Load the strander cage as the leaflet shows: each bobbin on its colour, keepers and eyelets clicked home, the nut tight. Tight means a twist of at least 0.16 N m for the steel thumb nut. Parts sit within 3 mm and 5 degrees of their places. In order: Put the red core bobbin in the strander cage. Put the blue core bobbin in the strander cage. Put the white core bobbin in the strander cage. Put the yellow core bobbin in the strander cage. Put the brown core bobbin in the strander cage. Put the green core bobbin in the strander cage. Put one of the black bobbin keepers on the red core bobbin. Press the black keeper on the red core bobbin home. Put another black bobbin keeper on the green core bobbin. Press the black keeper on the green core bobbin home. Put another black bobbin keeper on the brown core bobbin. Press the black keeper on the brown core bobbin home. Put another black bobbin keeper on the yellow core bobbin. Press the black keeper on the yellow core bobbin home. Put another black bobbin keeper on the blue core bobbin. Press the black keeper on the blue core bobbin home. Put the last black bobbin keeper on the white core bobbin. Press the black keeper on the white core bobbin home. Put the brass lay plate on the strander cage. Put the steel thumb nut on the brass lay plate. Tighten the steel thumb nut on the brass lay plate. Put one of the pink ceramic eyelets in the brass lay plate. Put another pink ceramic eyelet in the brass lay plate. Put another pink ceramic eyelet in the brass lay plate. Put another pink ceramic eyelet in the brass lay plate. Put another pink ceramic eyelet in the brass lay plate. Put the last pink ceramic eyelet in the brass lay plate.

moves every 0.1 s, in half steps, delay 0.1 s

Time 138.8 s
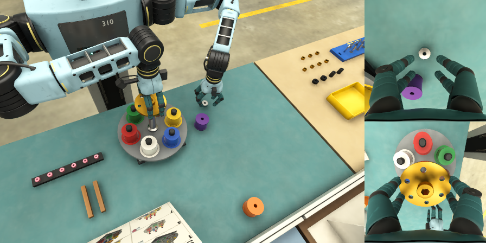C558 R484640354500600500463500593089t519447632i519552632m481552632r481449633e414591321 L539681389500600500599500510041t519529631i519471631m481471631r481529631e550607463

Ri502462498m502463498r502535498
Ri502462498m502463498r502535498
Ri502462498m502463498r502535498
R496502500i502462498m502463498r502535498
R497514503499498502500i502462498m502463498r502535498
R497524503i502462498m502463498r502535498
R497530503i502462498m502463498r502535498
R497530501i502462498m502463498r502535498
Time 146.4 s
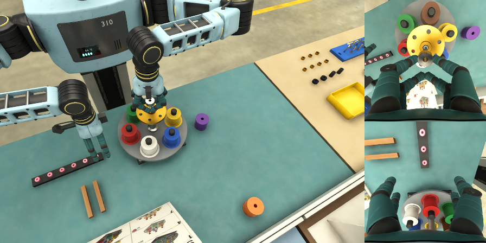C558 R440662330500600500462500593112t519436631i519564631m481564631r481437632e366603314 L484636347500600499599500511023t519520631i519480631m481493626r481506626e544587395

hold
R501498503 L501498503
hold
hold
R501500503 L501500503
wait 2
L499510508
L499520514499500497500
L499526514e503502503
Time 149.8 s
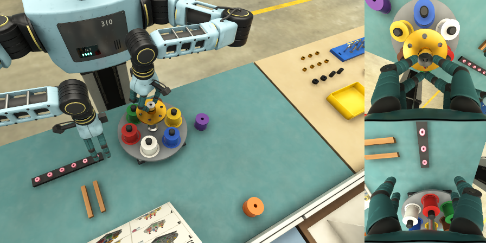C558 R441662330500600500462500593112t519436631i519564631m481564631r481437632e366603313 L480644357499600500433499426023t519520631i519480631m481493626r481506626e546597395

L523500511500654500500e512512518
L525500508500654500500
L525500501500654500500
L523500496500656500500
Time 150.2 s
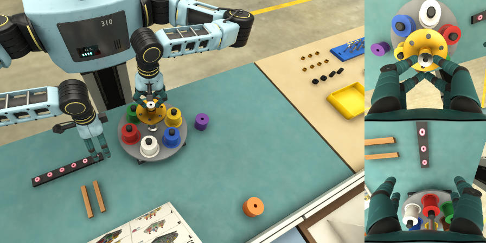C558 R441662330500600500462500593112t519436631i519564631m481564631r481437632e366603314 L483644359499600501400499501023t519520631i519480631m481493626r481506626e548599398

L523500492500656500500
L520500487500656500500
L516502482500654500500
L510500480500654500500e495506491
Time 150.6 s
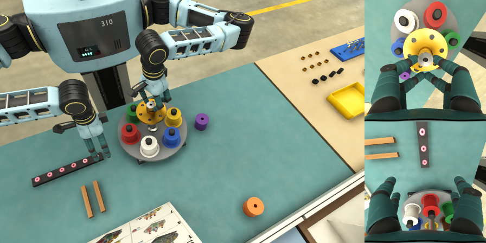C558 R441662330500600500462500593112t519436631i519564631m481564631r481437632e366603313 L487644357500600501436499577023t519520631i519480631m481493626r481506626e549602399

L506500479498654499500
L500500478498656499500
L495500479498656499500
L491502479498648499500t500492497i500513496r500498499
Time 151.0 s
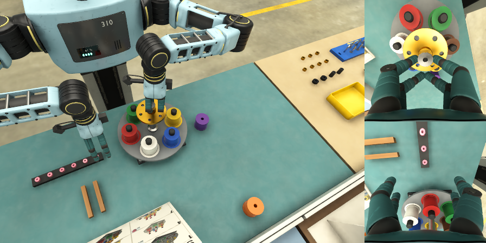C558 R441662330500600500462500593112t519436631i519564631m481564631r481437632e366603313 L488644353501600501516499599023t519520631i519480631m481493626r481506626e548603398

L493500486500608500500t500497499i500504499m500501500r500499500
Lt500501500i500499500m500499500r500501500
L496498499t500503500i500497500m500497500r500503500
Lt500505500i500495500m500495500r500505500
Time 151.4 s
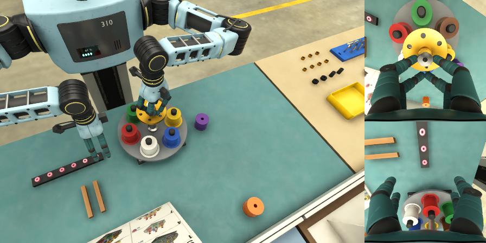C558 R441662330500600500462500593112t519436631i519564631m481564631r481437632e366603313 L487644351501600500566499575026t519521631i519478631m481492627r481507627e547605395

Lt500509500i500492500m500486503r500515503
Lt500505501i500495500m500485504r500516504
Lm500487504r500514504
Lm500491502r500509502
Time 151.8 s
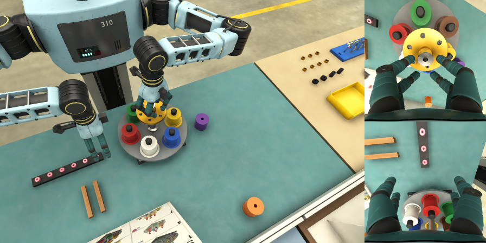C558 R441662330500600500462500593112t519436631i519564631m481564631r481437632e366603313 L487644351501600500567499574040t519529631i519472631m481479630r481520630e547605395

L500500504498492499500r500506501
L504500510500452500500
L507500516500406500500e509492514
L506500522500368500500e510490517
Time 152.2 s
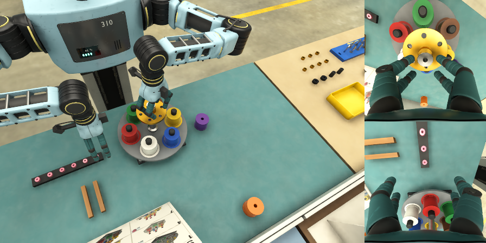C558 R441662330500600500462500593112t519436631i519564631m481564631r481437632e366603314 L487644351501600500557499582040t519528632i519472631m481473631r481527631e547605395

L505498526500350500500e509490516
L500498528500344500500e510490517
L495500528500342500500e507488514
L490500524500342500500
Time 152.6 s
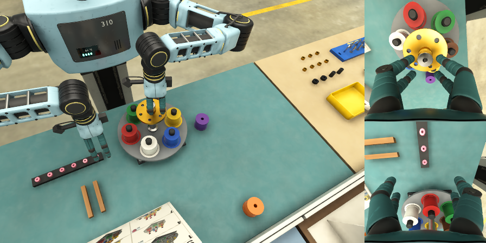C558 R441662330500600500462500593112t519436631i519564631m481564631r481437632e366603313 L488644355501600501480500598040t519528632i519472631m481473631r481528631e548603398

L485500522500342500500
L480498518499342502500
L477500515499340502500
L476500507500340500500e492484488
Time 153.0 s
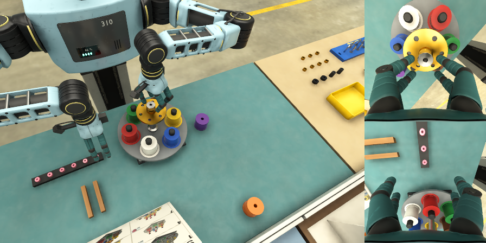C558 R441662330500600500462500593112t519436631i519564631m481564631r481437632e366603313 L486644358500600501412500547040t519528632i519472631m481473631r481528631e549601399

L475500503500340500500e489482485
L475498499500340500500e491480486
L475498492500342500500e488480482
L479498487500342500500
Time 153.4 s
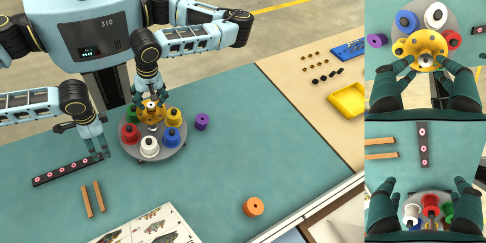C558 R441662330500600500462500593112t519436631i519564631m481564631r481437632e366603313 L482644358500600500408500462040t519528632i519472631m481473631r481528631e547599397

L482500484500340500500
L486500481500340500500
L491500479500340500500
L498498478500342500500
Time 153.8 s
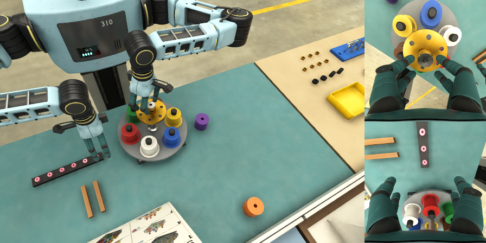C558 R441662330500600500462500593112t519436631i519564631m481564631r481437632e366603313 L479644355499600500471500404040t519528632i519472631m481473631r481528631e545596394

L503498477498342499500e493480495
L508498480498342499500e496478500
L512500481500340500500
L517500485500340500500
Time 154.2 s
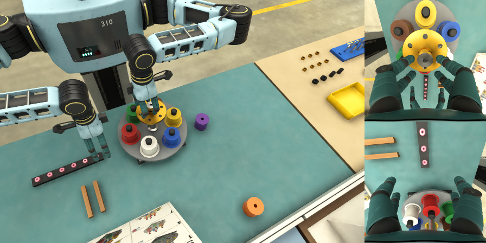C558 R441662330500600500462500593112t519436631i519564631m481564631r481437632e366603313 L480644351500600499555500416040t519528632i519472631m481473631r481528631e544593393

L522500489500340500500
L524498494500342500500
L524498499500350500500t499493499i500506500m500505500r500494500
L516500502500390500500t499487499i500512500m500511500r500488500
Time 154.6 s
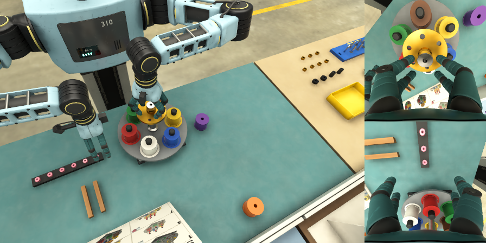C558 R441662330500600500462500593112t519436631i519564631m481564631r481437632e366603313 L483644349500600500599500489040t519528632i519472631m481473631r481528631e544591394

L507502503500444500500t500488500i500512500m500511500r500488500
L495502502500522500500t500497499i500505499m500505499r500495499
L485500500500586500500t500495497i500510496m500507497r500493497e494504489
L477502504500630500500t500491496i500516493m500511495r500489495e491508484
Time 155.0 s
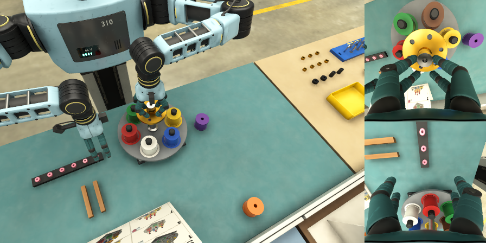C558 R441662330500600500462500593112t519436631i519564631m481564631r481437632e366603314 L484644349500600500599500513026t518521631i519478632m481482630r481517631e545590396

L476500507500650500500i500516494e491510484
L477500515500656500500t500489497i500517494m500509497r500491497e494512487
L480498518500658500500m500505499r500496499
L485500522500658500500
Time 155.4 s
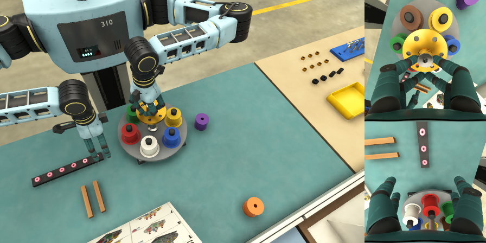C558 R441662330500600500462500593112t519436631i519564631m481564631r481437632e366603313 L481645350500600500578500438024t519520630i519480631m481493626r481507626e544591393

L488500525500658500500
L493500528500658500500
L500500528500658500500
L504500527500658500500
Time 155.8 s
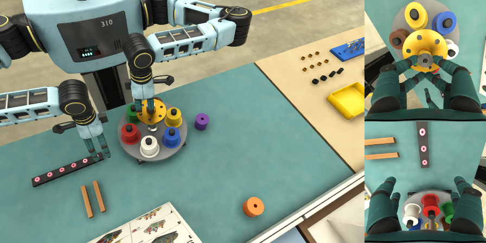C558 R441662330500600500462500593112t519436631i519564631m481564631r481437632e366603313 L479645354500600500502500400024t519520631i519480631m481493627r481507627e544594393

L511500526500658500500e513516516
L515500523500658500500e514514519
L518500520500658500500e515514521
L522500515500658500500
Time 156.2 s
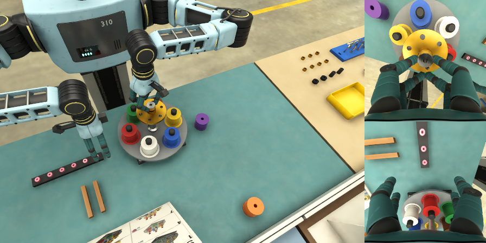C558 R441662330500600500462500593112t519436631i519564631m481564631r481437632e366603313 L480645357500600500425500434024t519520631i519480631m481493627r481507627e546597395

L524500510500660500500
L526500504500660500500
L524500499500660500500
L524500492500658500500
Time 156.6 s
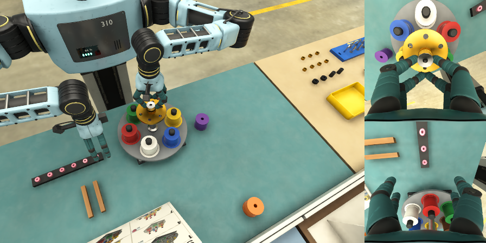C558 R441662330500600500462500593112t519436631i519564631m481564631r481437632e366603313 L484645359500600500401500516024t519520631i519480631m481493627r481507627e548600398

L522500489500658500500e502510505
L517500483500658500500e500508500
L512500481500658500500e498506495
L506500479498658499500
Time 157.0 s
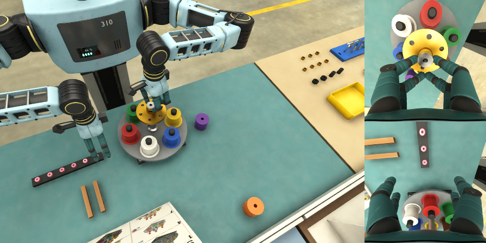C558 R441662330500600500462500593112t519436631i519564631m481564631r481437632e366603313 L487645356499600501449499586024t519520631i519480631m481493627r481507627e549602399

L503500477498658499500
L496498477498660499500
L493498480500652500500t500491497i500512496m500501499
L493498486500610500500t500497499i500504499m500501500r500499500
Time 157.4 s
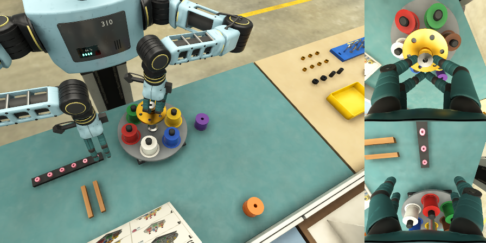C558 R441662330500600500462500593112t519436631i519564631m481564631r481437632e366603313 L488645352500600500533500594024t519520631i519480631m481493627r481507627e548604397

L494498493500564500500t500501500i500499500m500499500r500501500
Lt500503500i500497500m500497500r500503500
Lt500505500i500495500m500495500r500505500
L499498502t500509500i500492500m500485503r500515503
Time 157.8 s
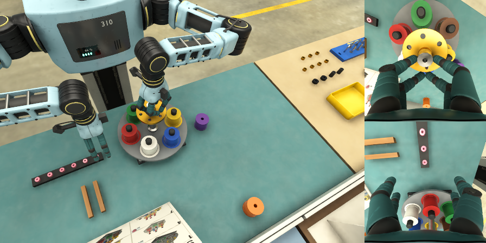C558 R441662330500600500462500593112t519436631i519564631m481564631r481437632e366603313 L487645351500600501566499575029t519522631i519477631m481492627r481509627e547605395

Lt500505500i500495500m500484503r500516503
Li500498500m500486503r500514503
Lm500491502
L500500504498492499500r500505501
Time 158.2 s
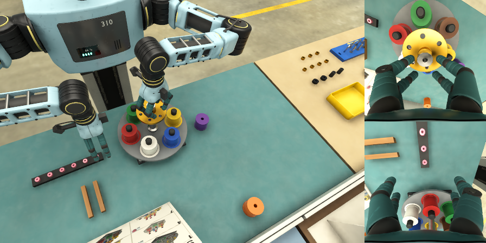C558 R441662330500600500462500593112t519436631i519564631m481564631r481437632e366603313 L487645351500600501566499575040t519528631i519472631m481476630r481524630e547605395

L503500510498450499500
L507498516500404500500
L506498522500368500500m500499500e509490516
L505498526500350500500e510484519
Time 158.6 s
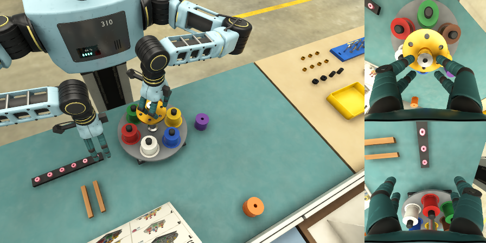C558 R441662330500600500462500593112t519436631i519564631m481564631r481437632e366603313 L488645352500600500540500592040t519528631i519472631m481473631r481527631e548605396

L500500528500344500500
L493500528500342500500
L489498523500342500500
L485498522500342500500
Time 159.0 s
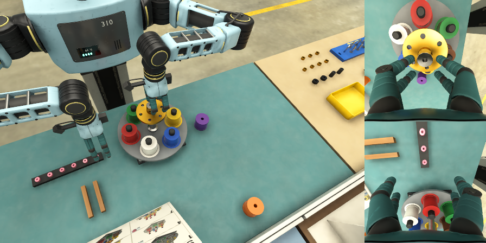C558 R441662330500600500462500593112t519436631i519564631m481564631r481437632e366603313 L488645356500600500457500590040t519528631i519472631m481472631r481528631e549603399

L480500518502340501500
L477500515502340501500e493484491
L476500508500340500500e492478488
L475498503500342500500
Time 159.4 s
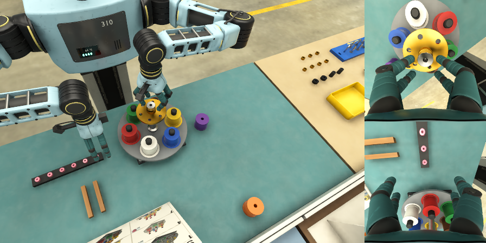C558 R441662330500600500462500593112t519436631i519564631m481564631r481437632e366603313 L485645359500600501403500525040t519528631i519472631m481472631r481528631e549601399

L475498497500342500500
L475498492500342500500
L479500487500340500500
L482500484500340500500
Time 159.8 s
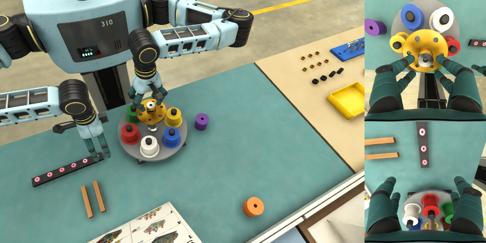C558 R441662330500600500462500593112t519436631i519564631m481564631r481437632e366603313 L481645358500600500419500441040t519528631i519472631m481472631r481528631e547598396

L486500481498340499500
L491498479498340499500e488480487
L498498478500342500500e490478492
L504498478500342500500
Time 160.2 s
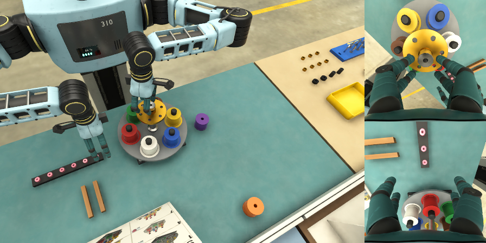C558 R441662330500600500462500593112t519436631i519564631m481564631r481437632e366603313 L479645354500600500494500400040t519528631i519472631m481472631r481528631e545595393

L509500478500342500500
L514500482500340500500
L519500486500340500500
L522498489500340500500
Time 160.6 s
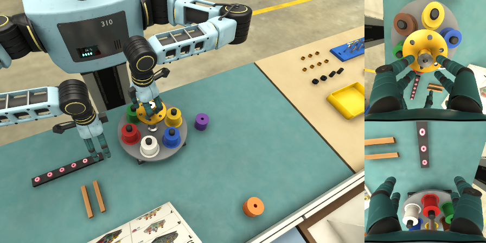C558 R441662330500600500462500593112t519436631i519564631m481564631r481437632e366603313 L480645351500600500573500432040t519528631i519472631m481472631r481528631e544593393

L524498494500342500500
L522498498500350500500t500495500i500506500m500506500r500494500e506482517
L516500502500390500500t500489500i500512500m500512500r500488500
L507500503500444500500t500489500i500512500m500512500r500488500
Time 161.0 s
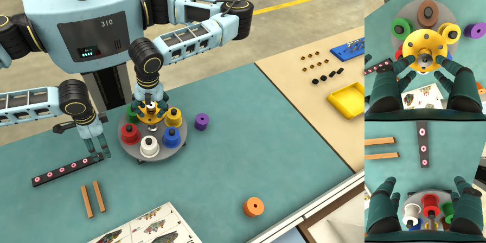C558 R441662330500600500462500593112t519436631i519564631m481564631r481437632e366603314 L484645349500600500599500510034t519525631i519475631m481475631r481525631e545591395

L495500502500522500500t500498500i500504499m500503499r500497499
L487500501500586500500t500497499i500508497m500505498r500495498
L479502505498630499500t500493497i500514495m500509496r500491496
L476500508498650499500t500491496i500516494m500512495r500488495
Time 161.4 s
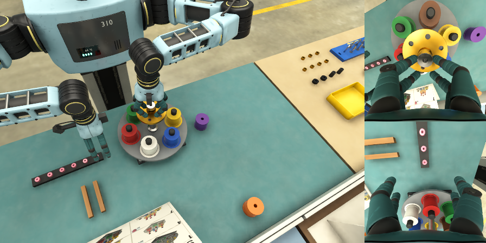C558 R441662330500600500462500593112t519436631i519564631m481564631r481437632e366603313 L483645349500600500600500498026t519521631i519479631m481483630r481516630e545590395

L477500515498656499500t500489497i500518494m500512496r500488496
L480500518500658500500t500489497m500507498r500493498
L485500522500658500500e500512496
L488500525500660500500e501510498
